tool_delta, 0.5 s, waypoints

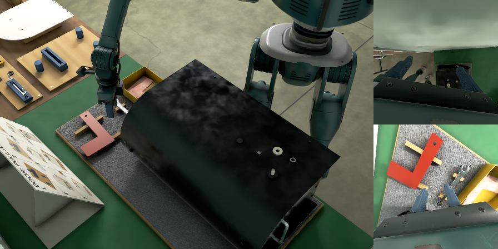R -240 1003 912, -3 100 0, 7 1 100, 42. L 426 506 511, 27 94 -19, -87 15 -47, 110. Base. Camera 1106, 0 77 64, 100 0 0

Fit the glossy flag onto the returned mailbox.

R540458505498497591500 L500500500 B501500500
